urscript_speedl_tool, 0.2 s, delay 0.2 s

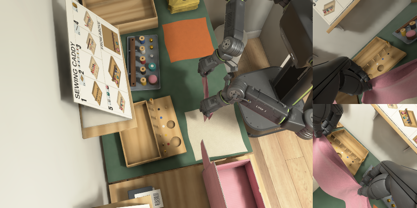R 165 1241 614, 1 100 0, -98 1 -21, 0, tips 12 34 105, 17 45 105, 2 43 107, -10 39 102, -23 40 92. L 161 1242 452, 0 100 0, 98 0 21, 0, tips 14 -35 105, 17 -47 105, 4 -43 106, -11 -38 103, -23 -40 91. Base. Camera 1458, -4 93 36, 100 4 0

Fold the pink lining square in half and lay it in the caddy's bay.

speedl(in_tool([0.000, 0.000, 0.000, 0.00, 0.00, 0.00]), a=5) # right
rq_move(255) # right
set_thumb([0.000, 0.000, 0.000]) # right
set_index([0.000, 0.000, 0.000]) # right
set_middle([0.000, 0.000, 0.000]) # right
set_ring([0.000, 0.000, 0.000]) # right
set_little([0.000, 0.000, 0.000]) # right
speedl(in_tool([0.000, 0.000, 0.000, 0.00, 0.00, 0.00]), a=5) # left
rq_move(255) # left
set_thumb([0.000, 0.000, 0.000]) # left
set_index([0.000, 0.000, 0.000]) # left
set_middle([0.000, 0.000, 0.000]) # left
set_ring([0.000, 0.000, 0.000]) # left
set_little([0.000, 0.000, 0.000]) # left
set_base([0.039, -0.013, 0.04])
